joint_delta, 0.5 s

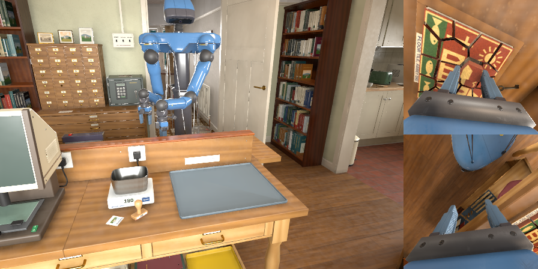R joints 9 -25 137 0 -113 9, 267 -246 95, 0 0 -100, 32 95 0, 65. L joints -30 34 64 0 -97 -33, 560 -58 75, 0 0 -100, 89 46 0, 49. Torso joints 691. Base. Camera 2057 244 642, -94 -3 -34, -3 100 0

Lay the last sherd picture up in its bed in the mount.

R499500500500500500500 L500499487500514500491 B500500500
